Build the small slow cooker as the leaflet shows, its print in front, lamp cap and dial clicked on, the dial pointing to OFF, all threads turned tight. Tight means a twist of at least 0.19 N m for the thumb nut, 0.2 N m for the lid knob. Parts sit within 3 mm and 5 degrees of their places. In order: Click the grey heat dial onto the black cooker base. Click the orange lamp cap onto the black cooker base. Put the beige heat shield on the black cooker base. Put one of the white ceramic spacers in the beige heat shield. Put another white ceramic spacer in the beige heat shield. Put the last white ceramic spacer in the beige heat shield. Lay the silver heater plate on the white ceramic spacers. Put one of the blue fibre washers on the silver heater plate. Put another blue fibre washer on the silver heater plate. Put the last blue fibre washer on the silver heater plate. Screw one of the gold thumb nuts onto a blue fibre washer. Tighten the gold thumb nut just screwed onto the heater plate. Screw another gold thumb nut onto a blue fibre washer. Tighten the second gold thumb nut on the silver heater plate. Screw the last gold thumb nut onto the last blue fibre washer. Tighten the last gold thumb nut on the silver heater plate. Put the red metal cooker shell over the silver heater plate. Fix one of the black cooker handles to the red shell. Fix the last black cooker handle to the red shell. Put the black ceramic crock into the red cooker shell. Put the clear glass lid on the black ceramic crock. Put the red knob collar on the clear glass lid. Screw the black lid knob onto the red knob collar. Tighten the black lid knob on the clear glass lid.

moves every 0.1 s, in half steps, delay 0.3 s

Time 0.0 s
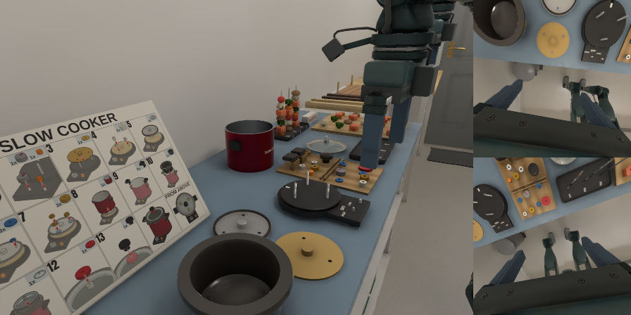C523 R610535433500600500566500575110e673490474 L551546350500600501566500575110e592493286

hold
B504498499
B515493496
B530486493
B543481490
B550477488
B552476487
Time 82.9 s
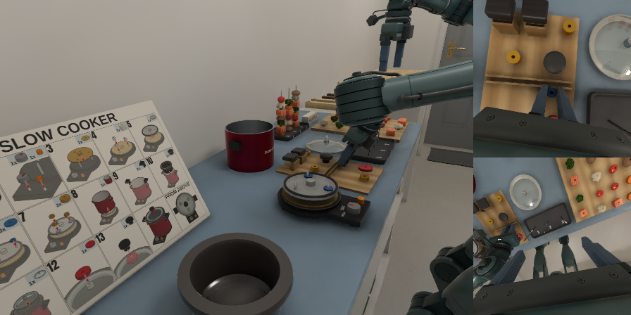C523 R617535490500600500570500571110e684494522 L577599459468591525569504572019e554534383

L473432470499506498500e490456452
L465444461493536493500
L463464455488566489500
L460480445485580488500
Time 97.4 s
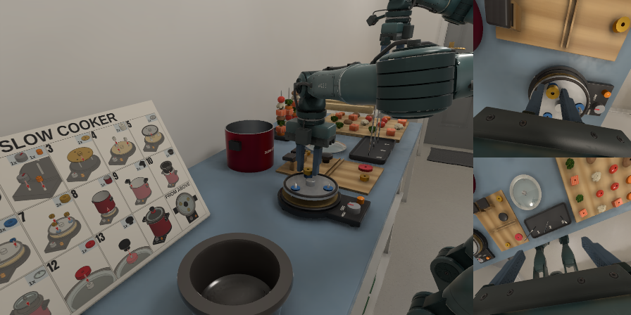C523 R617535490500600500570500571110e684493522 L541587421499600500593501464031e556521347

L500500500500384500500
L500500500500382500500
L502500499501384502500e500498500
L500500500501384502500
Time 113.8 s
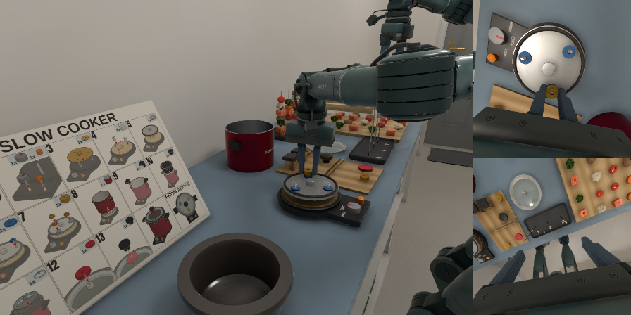C523 R617535490500600500570500571110e684493522 L541587421499600500410500544023e556522347

L498500501500594500500
L500500500499618498500
L500500500499622498500e498492501
L500500500499620498500
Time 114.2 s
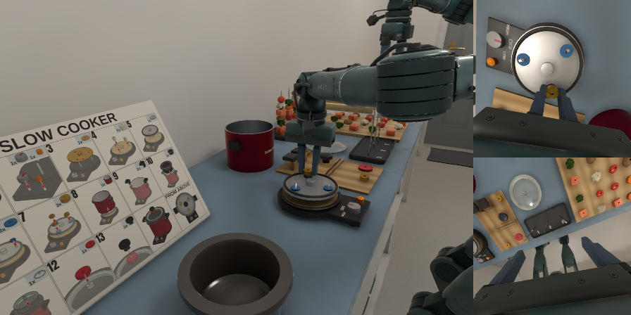C523 R617535490499600500570500571110e684493522 L541587421499600500423499564023e556522347

L500500500499616498500
L500500500499616498500
L500502500497616499500
L500502500497614499500e498494504
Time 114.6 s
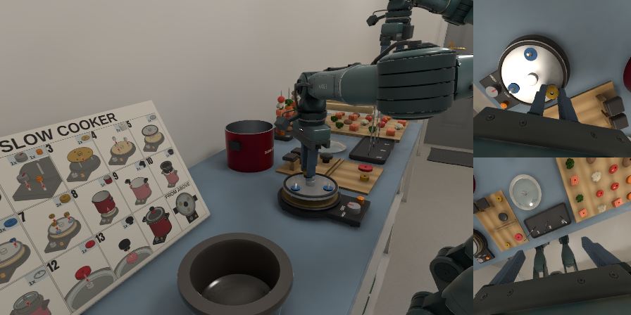C523 R617535490500600500570500571110e684493522 L541587421499600501499499600023e556521347

L500502500497614499500
L500502500497616499500
L500502500497616499500
L500502500497614499500
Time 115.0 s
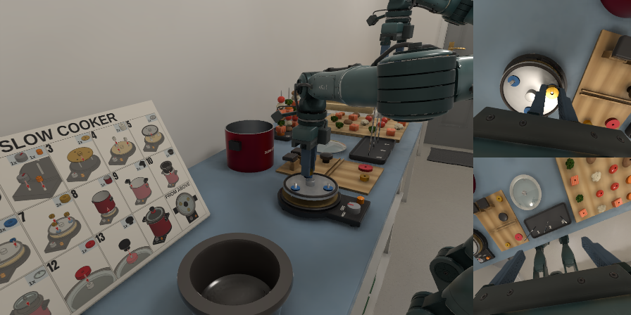C523 R617535490499600500570500571110e684493522 L541587421499600501573500568023e556521347

L500502500497616499500e498494504
L499502498499616498500
L499502498499616498500
L499502498499614498500
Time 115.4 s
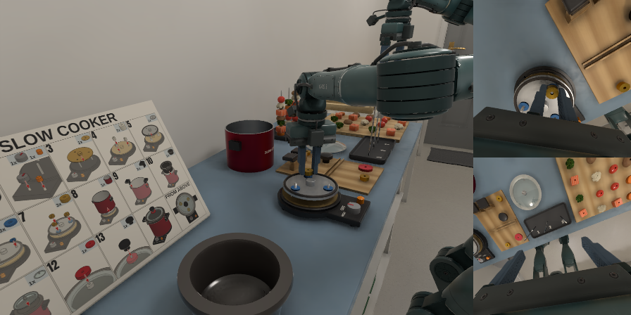C523 R617535490500600500570500571110e684493522 L541587421499600500600501491023e556521347

L497502499497614499500
L497502499497614499500e498494504
L497502499497616499500
L497502499499614498500
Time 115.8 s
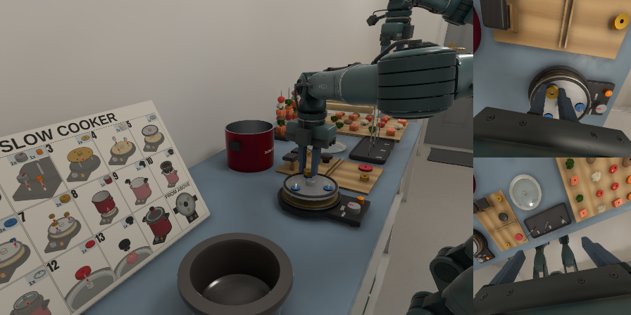C523 R617535490499600500570500571110e684493522 L541588421499600501560501420023e556521347

L497502499499616498500
L498502501497614499500
L498502501497614499500e498494504
L498502501499614498500
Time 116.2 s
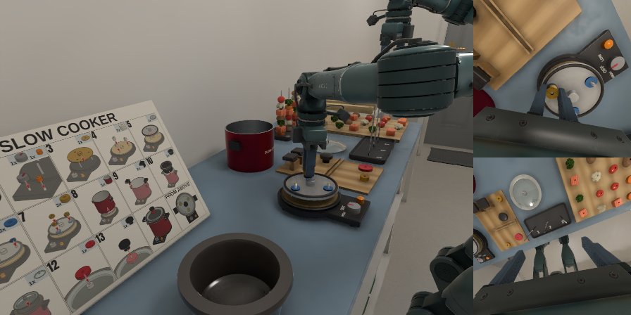C523 R617535490499600500570500571110e684493522 L541588421499600500481500402023e556521347

L498502501499608498500
L498502501500570500500
hold
L498502501500504500500
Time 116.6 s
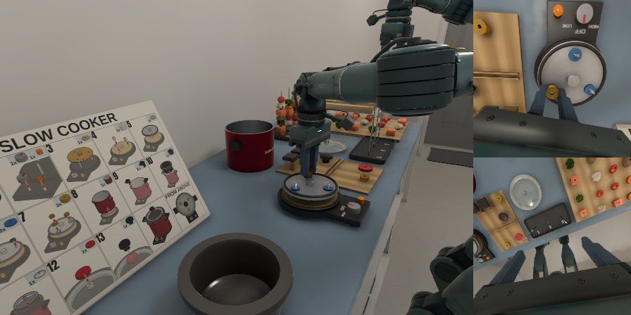C523 R617535490499600500570500571110e684493522 L541588421499600500415499448023e556520348

hold
hold
L498502501500498500510
L498502501500498500509
hold
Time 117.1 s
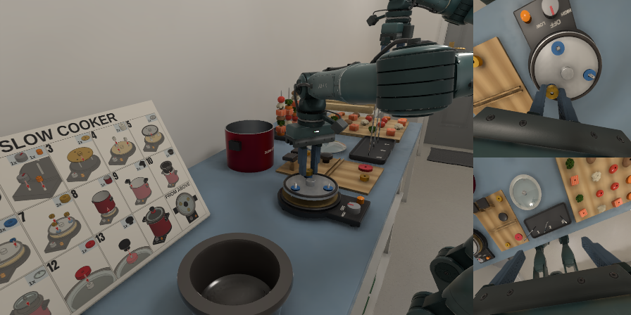C523 R617535490499600500570500571110e684493522 L541588421499600500405499467023e556520348

L500498500500500500500
L500498500500492500500
L500500500500454500500
L500500500501410502500
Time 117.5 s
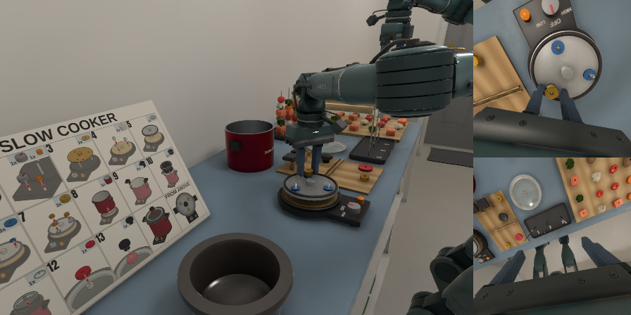C523 R617535490500600500570500571110e684493522 L541588421499600500406499467032e556520348

L500500500501388502500e498494501
L500500500501384502500
L500500500501384502500
L502500499500384500500
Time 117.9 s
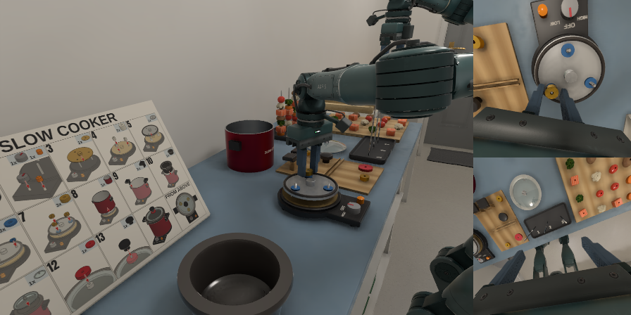C523 R617535490500600500570500571110e684493522 L541588421499600500428499430032e556520348

L500500500500384500500
L500500500501384502500
L500500500501384502500e500498500
L500500500501384502500
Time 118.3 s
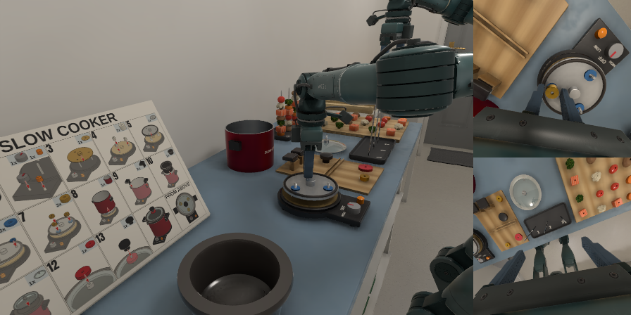C523 R617535490500600500570500571110e684493522 L541588421499600500504500400032e556521348

L500500500501384502500
L500500500500384500500
L500500500500384500500e498496504
L500500500501384502500
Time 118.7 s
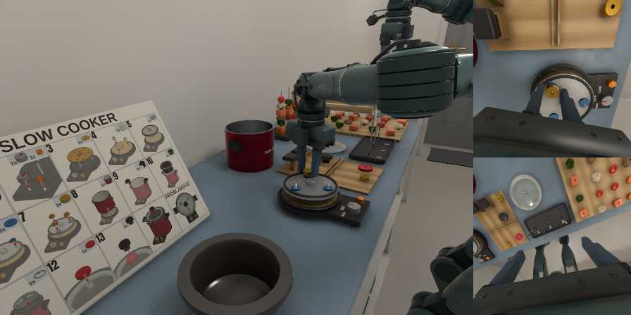C523 R617535490500600500570500571110e684493522 L541588421499600500584501445032e556521347

L500500500501384502500
L500500500500384500500
L500500500500384500500
L500500500501384502500e500500500
